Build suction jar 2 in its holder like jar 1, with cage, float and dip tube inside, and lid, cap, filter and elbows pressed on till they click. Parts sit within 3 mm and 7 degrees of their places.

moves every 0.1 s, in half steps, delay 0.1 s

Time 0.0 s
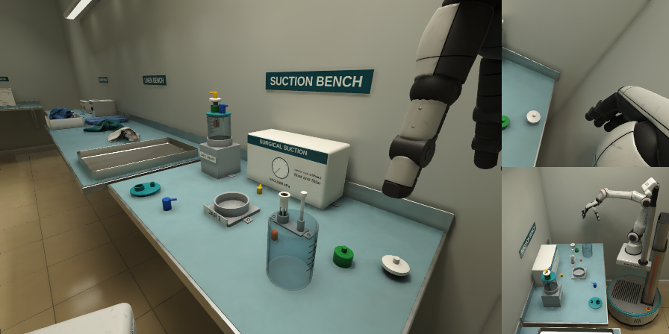C521 R550518302500600500592500540136t521485675i530648677m506649678r482650673l460647646e421453262

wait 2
Ri501500500m501500500r500485502l500497502
Ri503500500m502500500r501441491l502469509
Ri503500500m503500500r502417458l509424494
Rr503432425l510415454
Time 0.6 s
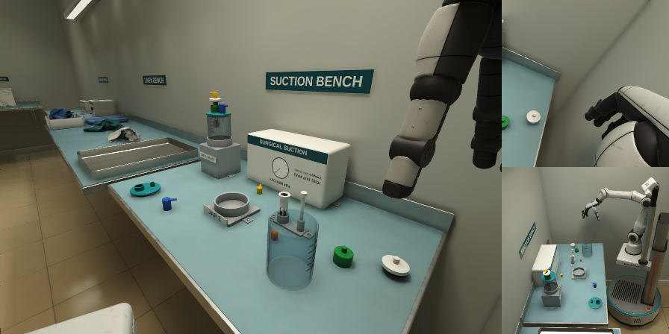C521 R550518302500600500592500540136t521485675i532648677m507649678r483605669l462624654e421453262

Rr502470436l506448436
Rl501487452
Rr501500492l500501482
Rr501500497l501500497
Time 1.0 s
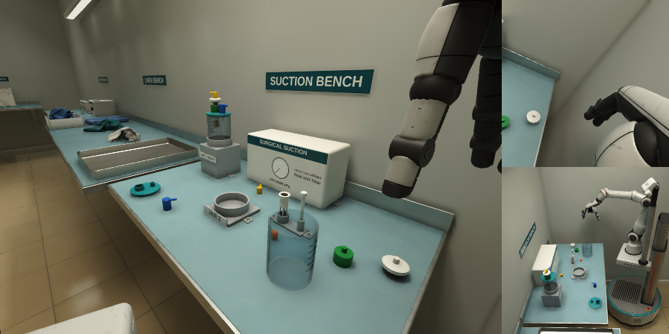C521 R550518302500600500592500540136t521484675i533648677m509649678r485557596l469554590e421453262

Rl501500497 B498503500
Rl501500497 B492510500
B483519500
Ri501500500l501501498 B474529500
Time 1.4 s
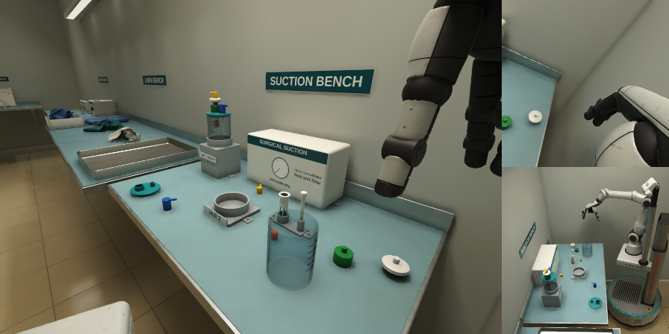C521 R548519303499600500592501540136t521484675i533648677m509649678r486557594l470554587e419453263

R494496501 B468537500
Rl500501499 B463543501
B461546501
B459547500
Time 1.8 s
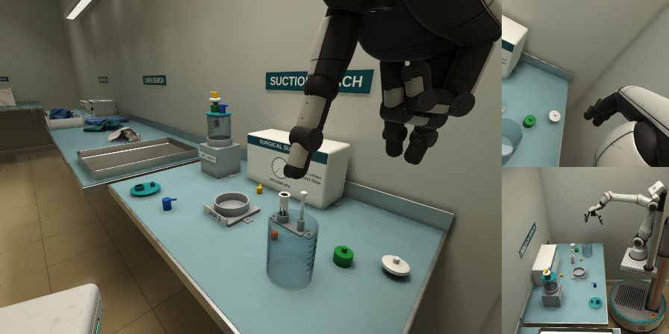C521 R527518313499600500591501540136t521484675i534648677m509649678r486557594l470555585e401453272

B459547500
B461545501
B466540501
B471534500
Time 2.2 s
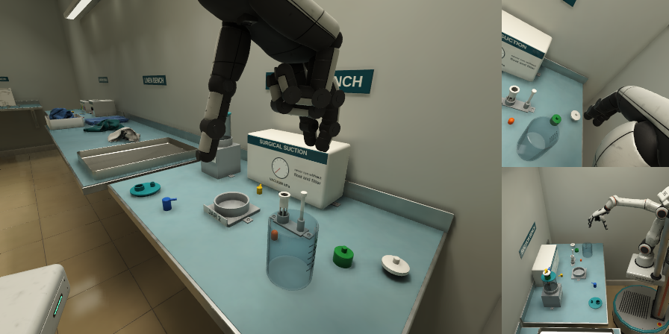C521 R503518325500600500591500540136t521484675i534648677m509649678r486557594l470555585e376453283

B477526500
B485517500
B494508500
hold
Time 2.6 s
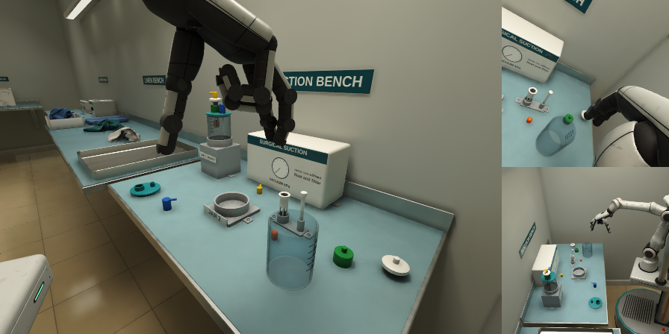C521 R490518330500600499591500540136t521484675i534648677m509649678r486557594l470555585e362453290

hold
hold
hold
R515516509500496500500t500502501i500495501m500498500
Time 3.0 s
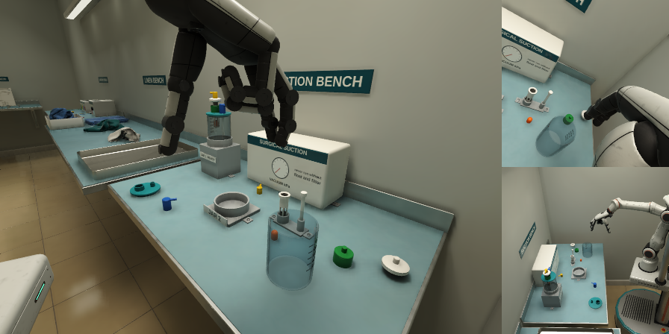C521 R491518330500600500591500540136t521484675i534648677m509649678r486557594l470555585e362453290

R536538520500492500500t500507501i500489501m500492500
R552558531500486500500t500511501i500486500m500488500
R563568536502484499500t500513501i500495500m500488500
R567572538502484499500t500505500i500496500m500495500
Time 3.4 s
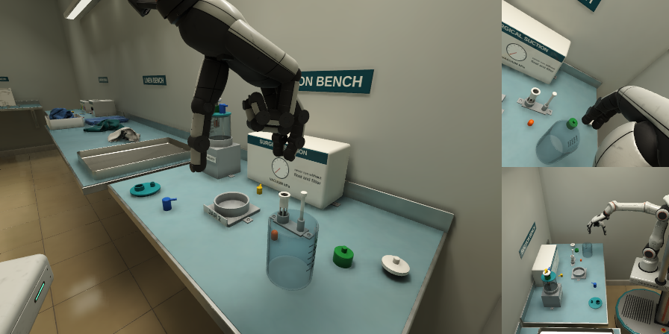C521 R499527335499600499588501548121t521494677i534634678m509639678r486557594l470555585e371452292

R567572538502484499500t500504500m500496500
R567572538502482496500t500511501i499491500m500494500r499501498l500500498
R566568537502484496500t500502500i500499500m500498500r500501500l500500499
R554556530502488496500i500502500
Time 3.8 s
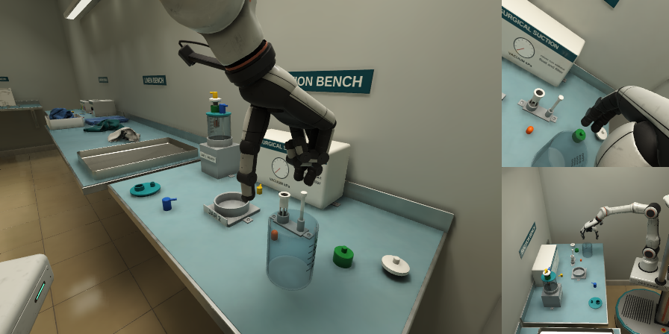C521 R514543344499600499581501559105t521504677i533629678m509632678r486557593l470555584e391452297

R537542522503490498500r500500501
R518520510
hold
hold
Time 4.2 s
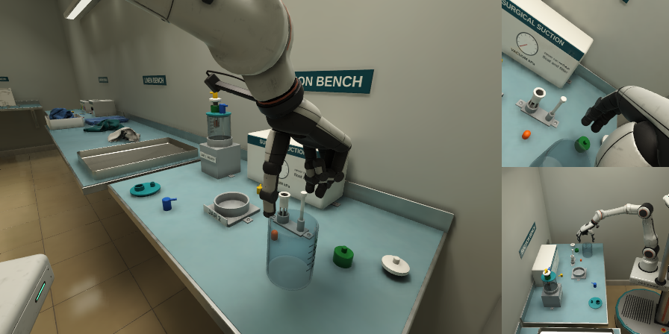C521 R521551348499600500577501563111t521501677i534633678m509633678r486557594l470555584e403455300

R499498498501500497500
hold
R497500499
R495514496
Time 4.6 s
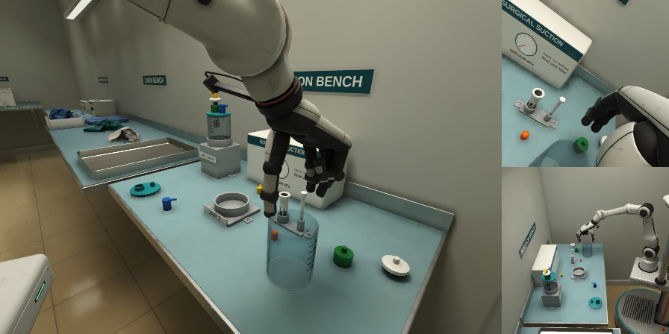C521 R521551348500600500577500563111t521500677i534633678m509633678r486557594l470555584e403454300

R495532492499500498500
R498546489
R497546492
R497544495
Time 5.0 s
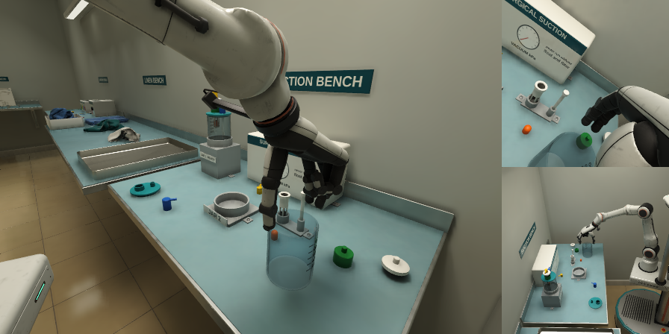C521 R521559347501600500577500563111t521500677i534633678m509633678r486557594l470555584e404455300

R498534497
R499530498
R497526499
R497516499
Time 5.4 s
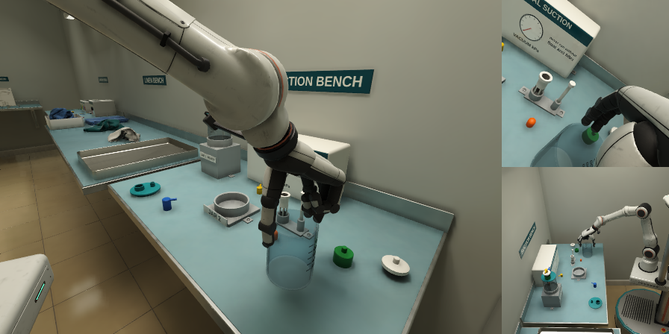C521 R521567346500600499577500563111t521500677i534633678m509633678r486557594l470555584e407456301

hold
hold
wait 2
R499496498
hold
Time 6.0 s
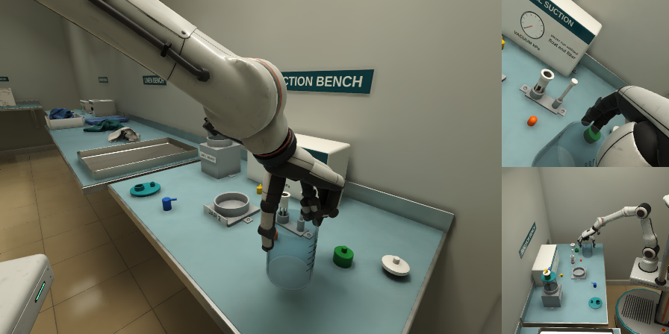C521 R520568346501600499577500563111t521500677i534633678m509633678r486557594l470555584e408456301

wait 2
Rt500505500i500496500m500495500
hold
Rt500505500i500496500m500495500
Rt500505500i500496500m500495500
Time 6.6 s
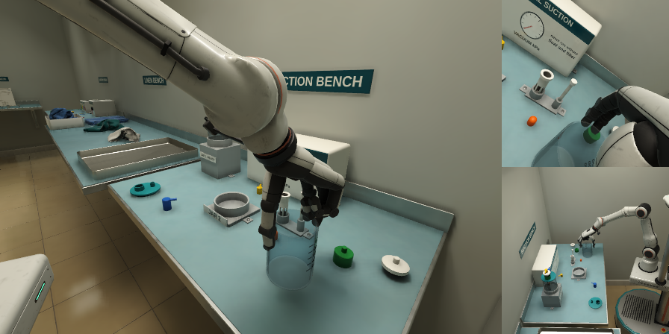C521 R521568346501600499577500563104t521504677i534629678m509629678r486557594l470555584e408456301

Ri500496500m500495500
Rt500504500i500496500m500495500
Rt500499500i500495500m501500500
Rt500504500i500499500m500499500
Rt500511500i500497500m500496499r500500497l501501498
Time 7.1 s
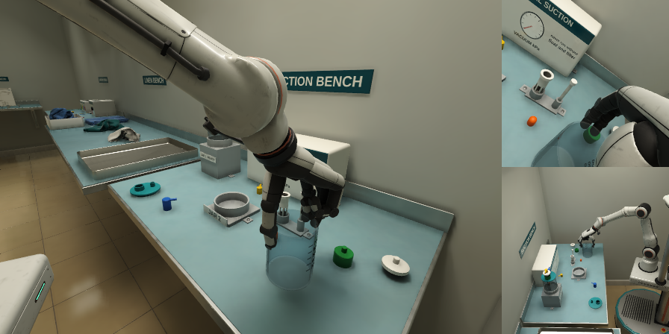C521 R521568346501600499577500563096t522507677i534624678m509625678r486557594l470555584e408456301

Rt500519500i499494500m500492499r500500496l501501496
R497484499t501518500i499492500m500491499r500500496
R495462503500502500500t501519499i499490500m500490499r500500496l501501496
R485440521r500500496l501501497
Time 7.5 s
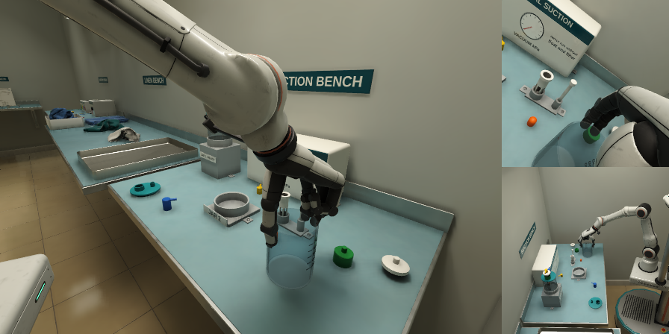C521 R520566346501600500578500563093t521510677i533625678m509624678r486557589l470556580e408456301

R470430547500504500500r500501496l501501497
R456434570500506500500r500501496l500501497
R448448582500506500500
R445466589500506500500m500490499r499501496l500501497
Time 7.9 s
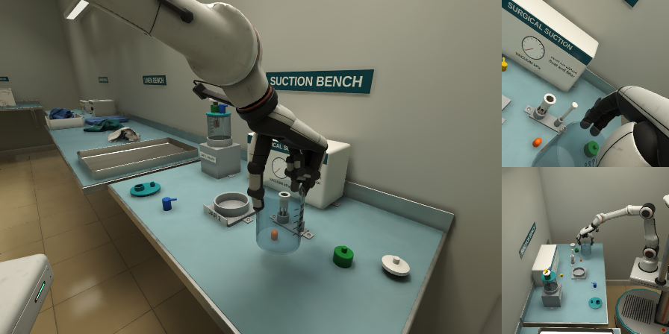C521 R513553358501600499580500560093t522510677i533624678m509624678r486558584l470558576e399453301

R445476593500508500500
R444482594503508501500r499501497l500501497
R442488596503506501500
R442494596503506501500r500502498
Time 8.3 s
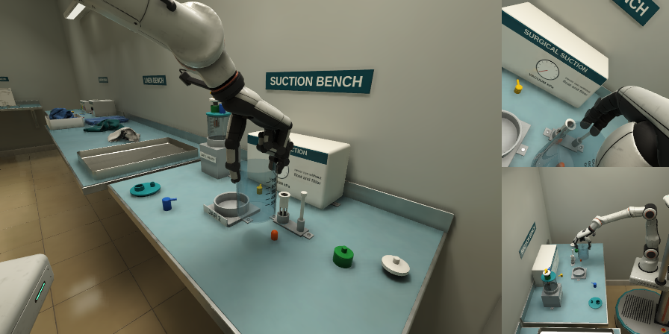C521 R502548378501600499583499556093t522510677i533624678m509624678r486559581l469559573e393453302

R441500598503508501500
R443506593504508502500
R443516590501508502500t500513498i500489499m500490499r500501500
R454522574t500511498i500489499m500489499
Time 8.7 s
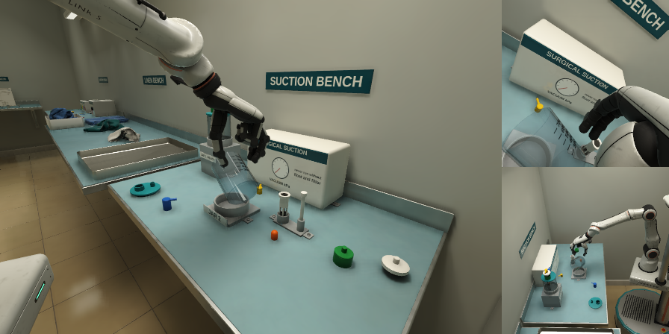C521 R489549399501600500586499551065t522528676i533615678m509614677r486560579l469559572e393453307

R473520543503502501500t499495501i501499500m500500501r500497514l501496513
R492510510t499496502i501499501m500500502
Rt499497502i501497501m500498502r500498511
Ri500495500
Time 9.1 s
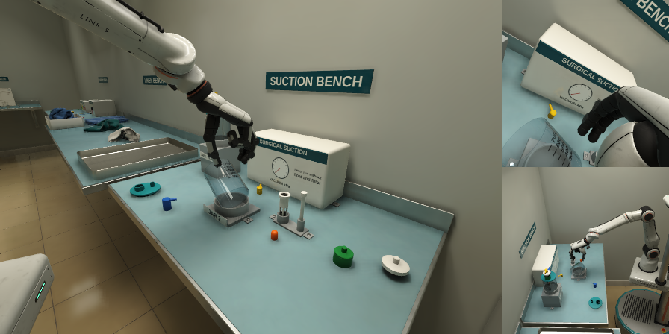C521 R484553408501600500587499549057t521530676i534608678m509609678r486557592l470555584e394454312

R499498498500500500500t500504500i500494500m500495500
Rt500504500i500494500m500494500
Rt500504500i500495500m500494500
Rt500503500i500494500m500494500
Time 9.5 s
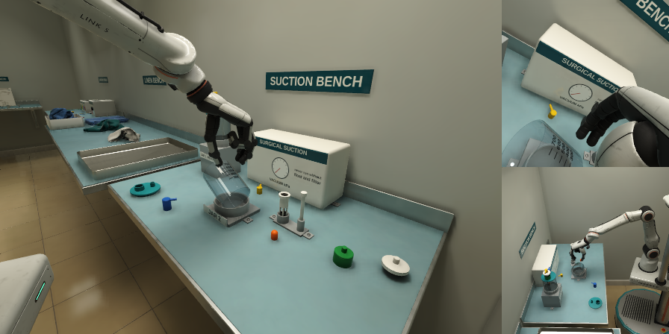C521 R484553408501600500587499549045t522534677i534600678m509601678r486557594l470555585e395454312

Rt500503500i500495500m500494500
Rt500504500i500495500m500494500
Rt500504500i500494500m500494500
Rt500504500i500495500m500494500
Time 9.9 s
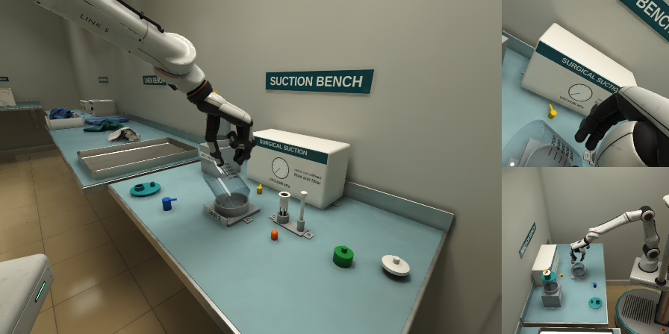C521 R484553408501600500587499549034t522538677i534594678m509593678r486557594l470555585e395454312

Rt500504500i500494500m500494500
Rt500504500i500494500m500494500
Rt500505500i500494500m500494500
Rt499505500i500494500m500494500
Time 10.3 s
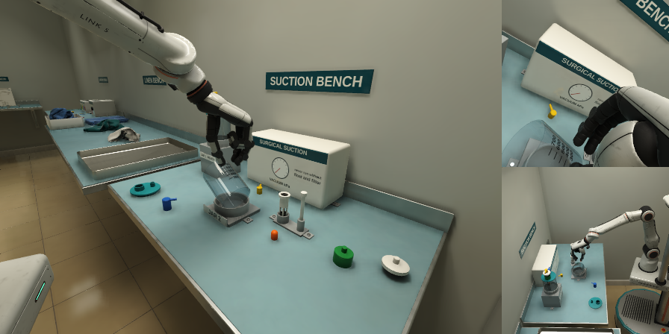C521 R484553408501600500587499549021t522543677i534586678m509585678r486557594l470555585e395454312

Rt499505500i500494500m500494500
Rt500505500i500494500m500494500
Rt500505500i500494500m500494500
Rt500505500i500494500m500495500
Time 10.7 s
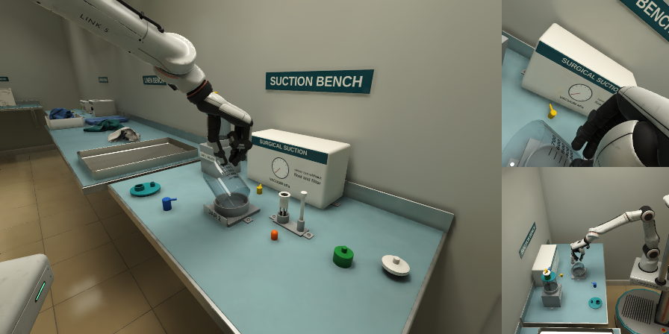C521 R484553408501600500587499549007t521549677i534578679m509578679r486557594l470555585e395454312

R497496499499500498500t500500499i500505500m500506500
R486490511490498492500t500493500i500513500m500513500
R474484523480496484500t500487500i500518499m500518499
R467482535476494480500t500484500i500518499m500518499
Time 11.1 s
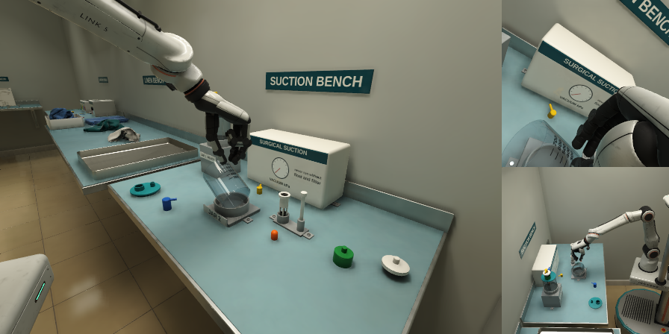C521 R483551409505600495586498550016t521548676i534585678m509585678r486557594l470555585e394454312

R467484537474494481500t500483500i500517500m500517500
R467490537474496481500t500482500i500517500m500517500
R467494537474496481500t500482500i500517500m500517500
R467498537474494481500t500482500i500517500m500517500
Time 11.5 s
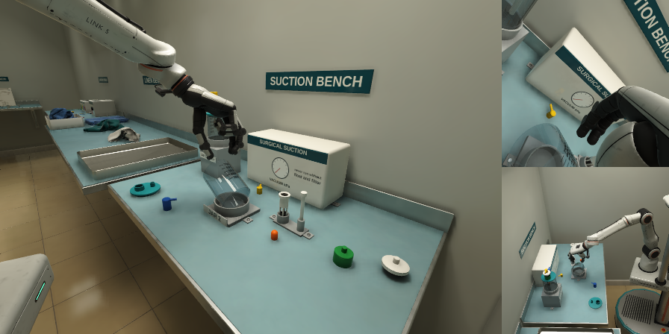C521 R477549416520595477584496554060t521526677i534607678m509608678r486557594l470555585e394456319

R468504536474494481500t500482500i500517500m500517500
R469510534472496482500t500483500i500517500m500517500
R470512535473496484500t500487500i500512500m500512500
R473516531473496484500t500493500
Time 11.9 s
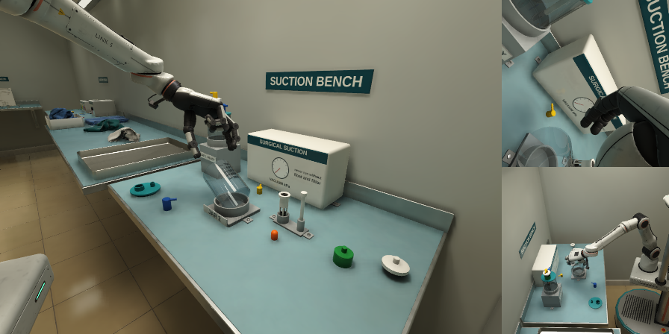C521 R471549424534585460582495558105t521503677i534630678m509630678r486557594l470555585e393460331

R475522528472496482500
R478528525472496482500m500501500
R481532522473496484500
R486536516473496484500
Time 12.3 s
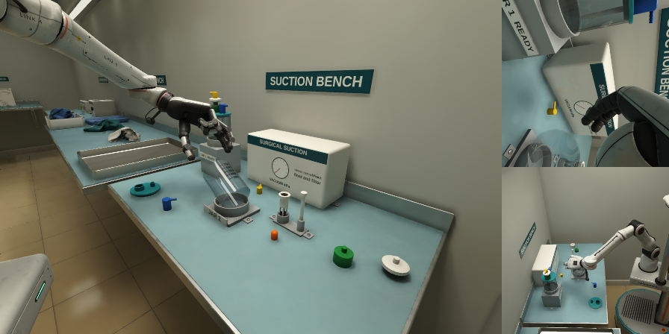C521 R466553430545570445579496561114t521499677i534634678m509634678r486557594l470555585e392468345

R490540511473496484500
R494542506473496484500
R497540502476496484500
R499526498485498491500
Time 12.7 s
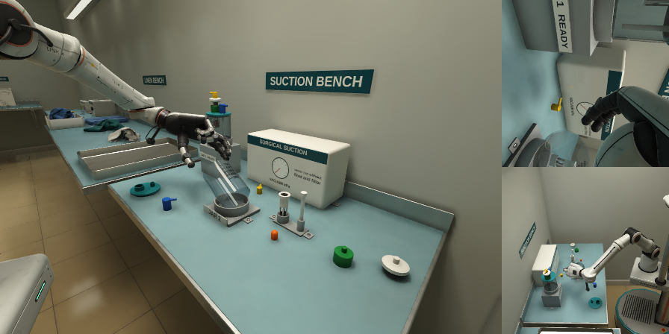C521 R465560432554554435577499563114t521499677i534634678m509634678r486557594l470555585e390478357

hold
hold
hold
hold
hold
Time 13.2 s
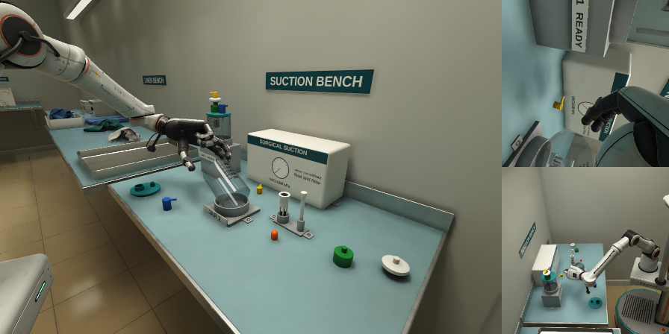C521 R465563432556547432577500564114t521499677i534634678m509634678r486557594l470555585e390481360

R511512488497502499500
R522524479493502497500
R525524472
R521516473
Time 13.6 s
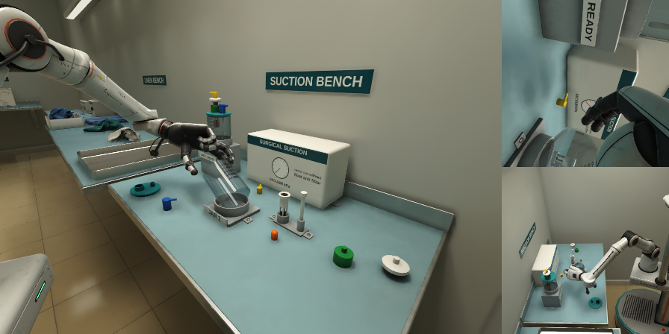C521 R468567429556544430577501563114t521499677i534634678m509634678r486557594l470555585e391483361

R519512474
R517512478
R510506486
R503500493
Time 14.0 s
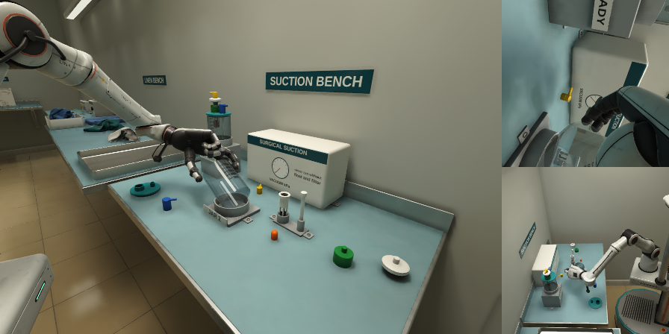C521 R472570424556544430577501563114t521499677i534634678m509634678r486557594l470555585e393481360

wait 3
Rt500502500i500497500m500497500
Rt500505500i500495500m500495500
Ri500495500m500495500
Rt500504500i500495500m500495500
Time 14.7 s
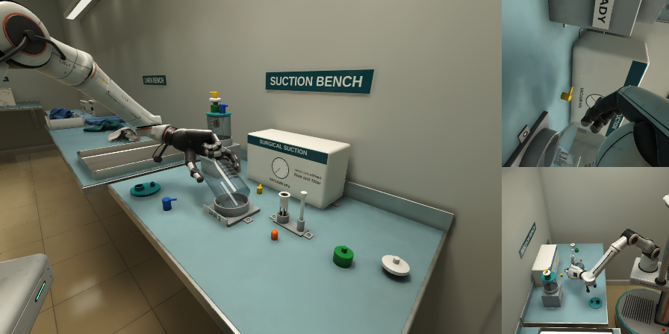C521 R472570424556545430577501563106t521502677i534630678m509630678r486557594l470555585e394481360

Rt500504500i500495500m500495500
Rt500504500i500495500m500495500
Rt500504500i500495500m500495500
Rt500504500i500495500m500495500
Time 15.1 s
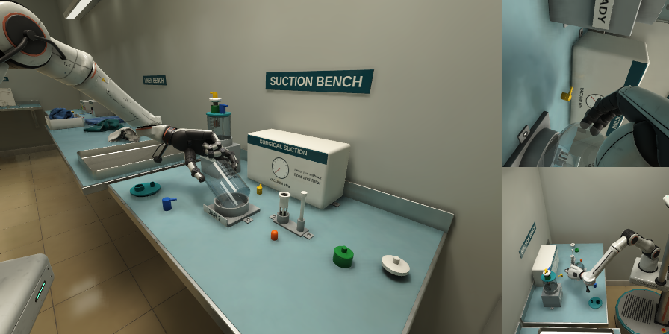C521 R472570424556545430577501563096t521507677i534624678m509624678r486557594l470555585e394481360

Rt500503500i500498500m500499500
Rt500511500i499495500m500496499r500500497l500501497
Rt501519500i499492500m500492499r500500496l501500496
Rt501521500i499490500m500491499r500500496l501501496
R498494497t501522499i499488500m500489499r500500496l501501496
R500474496505500504500t501521499r500500496l501501496
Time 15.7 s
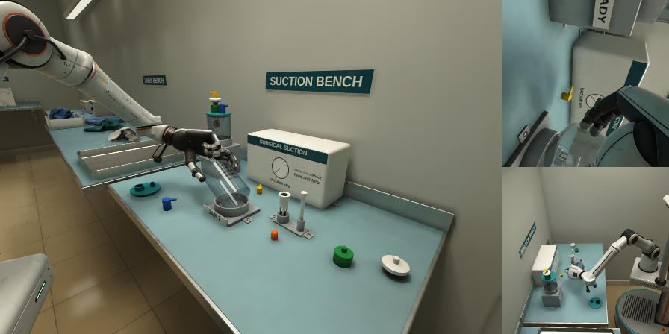C521 R472570424556545430577501563093t521509677i534623678m509623678r486557590l470556581e394481360

R503452493510500508500r500501496
R506440491517500513500r500501496l500501497
R505442490522502517500
R509448487523502518500t500521499r499501496l500501497
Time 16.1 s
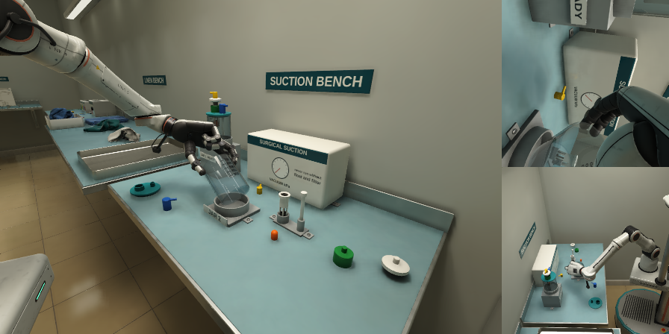C521 R473563423554552434577501563092t522509677i534623678m509623678r486558585l470557577e394475353

R509456485524500520500
R511466484524500520500r499501497l500501497
R513470483523500518500
R513478480523500518500r500502498
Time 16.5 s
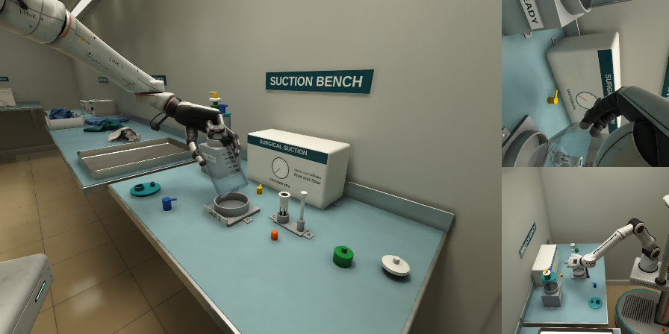C521 R474555421544571445577501563092t522509677i534623678m509623678r486558581l469559574e394466341

R513482480526500519500
R515484479526500519500
R515486479523502518500
R516490476523502518500
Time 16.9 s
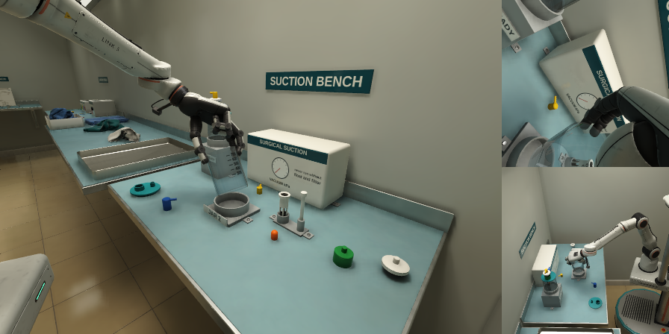C521 R477552418533585459577501564092t522509677i534623678m509623678r486560579l469559572e395460330

R516494476524500520500
R517496475524500520500
R517498475523500518500
R517500475525500517500
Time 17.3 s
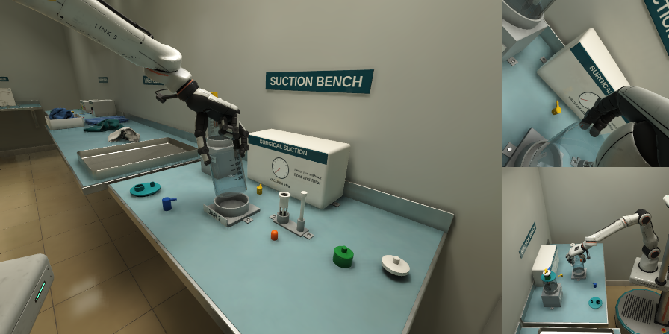C521 R480552415519595474577502563092t522509677i534623678m509623678r486560579l469559572e395457321

R517502475526500519500
R519504474524500520500
R518506477522502517500
R511502484514502510500
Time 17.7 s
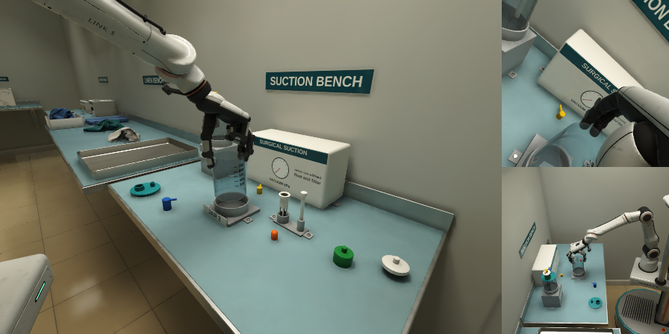C521 R483553411505600492577501564092t522509677i534622678m509623678r486560579l469559572e396455314

hold
hold
hold
hold
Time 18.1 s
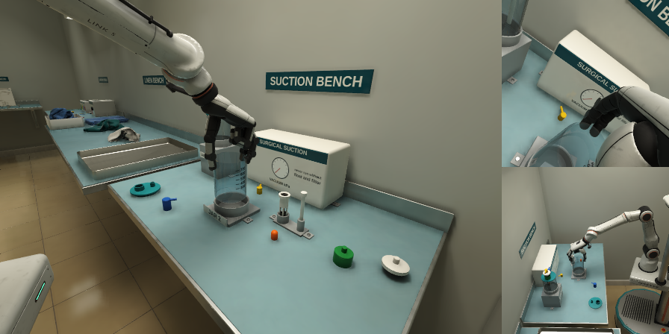C521 R484554410500600498577501563092t521509677i534622678m509623678r486560579l469559572e397455313

hold
R501510497496500498500
R503522498492500498500
R502528499
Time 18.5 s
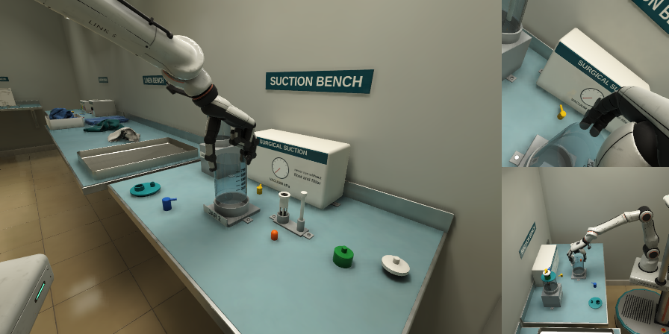C521 R485556409501600496577502563092t521509677i534622678m509623678r486560579l469559572e397455313

R500526500
R499530498
R498534497
R498522497
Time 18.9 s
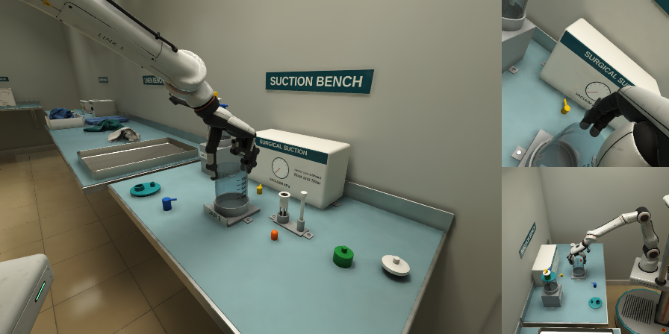C521 R485563410501600494577503563092t521509677i534622678m509623678r486560579l469559572e399456316

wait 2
R499504498t500516500i499492500m500492499r500501500
Rt500505500i500497500m500497500
Rt500499500i500501500m500501500r500499500
Ri500502500m500502500r500499500
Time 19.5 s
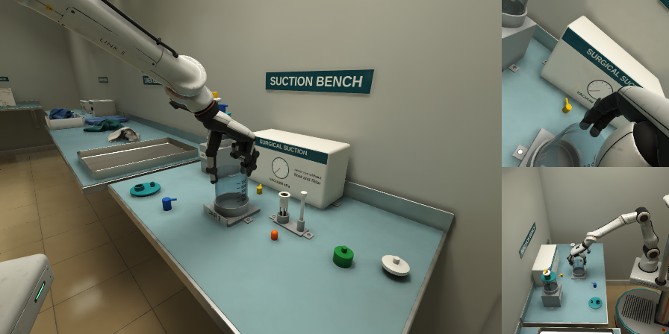C521 R485565410501600494577503563094t521507676i534622678m509622678r486561580l469559572e400456317

Rt500499500i500502500m500502500
R500500496t500498500i500502500m500502500
Rt501495500i500506500m500506500r500500502l500499502
Rt501492500i500510500m500509500r500497504l501496504
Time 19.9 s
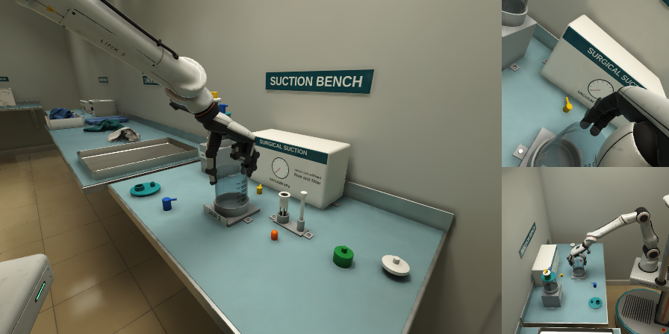C521 R485565409501600494577503563099t521505676i534625678m509625678r486560580l469559572e400457317

Rt500494500m500508500r500498508l501498507
Rl501499505
R498492497r500500504l500500503
R498470497t500501500r500500503l500500502
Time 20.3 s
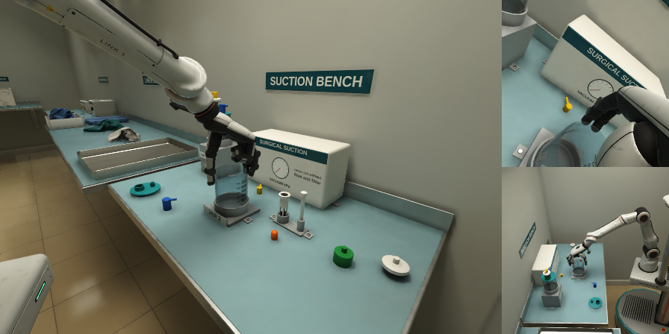C521 R485565409501600494577503563115t521498676i534634678m509634678r486557588l470556579e400456317

R493444500r500500503l500500502
R469428510502498499500r499500503l501500502
R438430522502496499500r499500503l501500502
R411460532500494500500r500500503l500500503
